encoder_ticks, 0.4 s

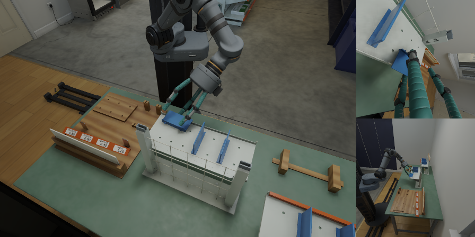R joints 20 -61 35 98 -77 83 -7, 616 13 207, 40 -65 -65, 64 -31 71, 80. Torso joints 702. Base. Camera 1125 27 768, -66 -1 -75, 2 100 -3
2273,1349,2441,3160,1172,2997,1965,80,702,0,0,2048

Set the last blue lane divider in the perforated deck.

2266,1358,2429,3154,1170,3011,1943,80,702,0,0,2048
